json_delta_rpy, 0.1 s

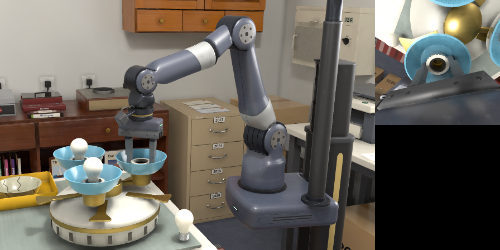R 486 192 183, 0 0 -100, 91 -42 0, 53. Base. Camera 609 1423 606, -19 -95 -25, -98 19 2

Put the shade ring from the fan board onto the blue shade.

{"arm": {"position": {"x": 0.5, "y": -0.1, "z": -0.2}, "rotation": {"roll": 0.0, "pitch": 0.0, "yaw": -10.1}, "grip": 0.57}}
